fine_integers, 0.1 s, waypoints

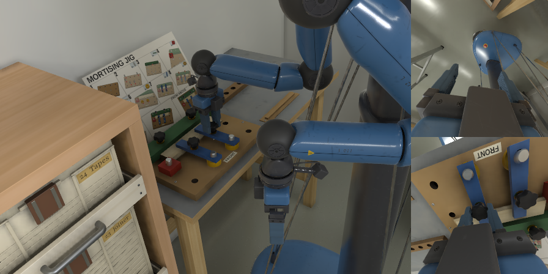R 346 -220 879, 0 0 -100, 59 81 0, 36. L 139 216 925, 0 0 -100, 0 -100 0, 94. Base. Camera 139 819 1596, 18 -79 -58, -98 -14 -11
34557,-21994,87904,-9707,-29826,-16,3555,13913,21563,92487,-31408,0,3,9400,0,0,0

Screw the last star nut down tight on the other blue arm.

34529,-21898,87933,-17098,-26300,-36,2703,13938,21629,92485,-31414,0,3,9400,3,12,2
